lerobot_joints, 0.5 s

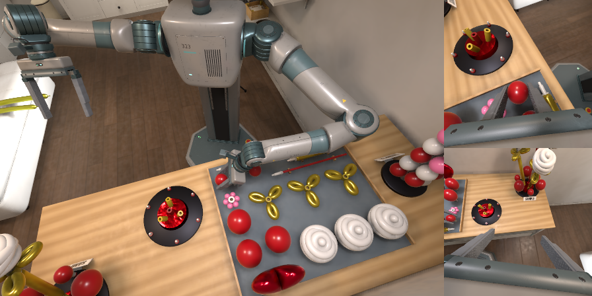R joints 125 78 -88 133 -81 91 -134, 474 -377 396, 49 9 -87, 17 -98 0, 128. L joints 73 50 -92 123 76 -53 -8, 502 106 52, 8 -49 -87, -99 -16 0, 52. Torso joints 682. Base. Camera 832 218 882, -51 -13 -85, -16 99 -6
{"right_j1.pos": 124.8, "right_j2.pos": 78.5, "right_j3.pos": -87.8, "right_j4.pos": 132.6, "right_j5.pos": -81.4, "right_j6.pos": 90.7, "right_j7.pos": -134.1, "right_grip.pos": 100, "left_j1.pos": 72.9, "left_j2.pos": 49.8, "left_j3.pos": -92.2, "left_j4.pos": 122.7, "left_j5.pos": 76.2, "left_j6.pos": -53.4, "left_j7.pos": -7.9, "left_grip.pos": 41, "t1.pos": 682.2, "forward.pos": 0.0, "left.pos": 0.0, "turn_left.pos": 0.0}

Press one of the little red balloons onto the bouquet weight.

{"right_j1.pos": 124.8, "right_j2.pos": 78.5, "right_j3.pos": -87.8, "right_j4.pos": 132.7, "right_j5.pos": -81.4, "right_j6.pos": 90.7, "right_j7.pos": -134.1, "right_grip.pos": 100, "left_j1.pos": 75.7, "left_j2.pos": 50.1, "left_j3.pos": -90.7, "left_j4.pos": 124.2, "left_j5.pos": 79.2, "left_j6.pos": -55.7, "left_j7.pos": -7.1, "left_grip.pos": 38, "t1.pos": 682.3, "forward.pos": 0.0, "left.pos": -0.1, "turn_left.pos": 0.0}
